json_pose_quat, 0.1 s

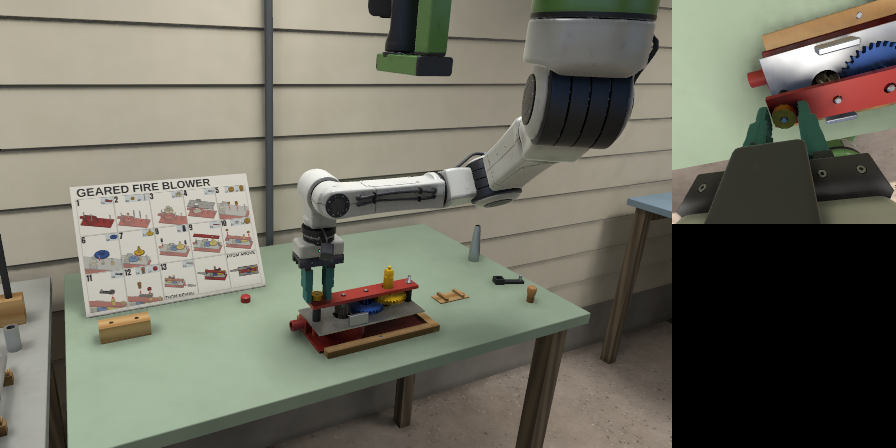R 739 172 107, 0 0 -100, -5 -100 0, 33. Base. Camera -155 572 609, 85 -41 -33, -43 -90 4
{"arm": {"position": [0.739, 0.172, 0.107], "rotation": [0.000, 1.000, -0.023, -0.001], "gripper": 0.033}, "base": [0.000, 0.000, 0.000]}

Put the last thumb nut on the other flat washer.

{"arm": {"position": [0.739, 0.172, 0.111], "gripper": 0.039}}
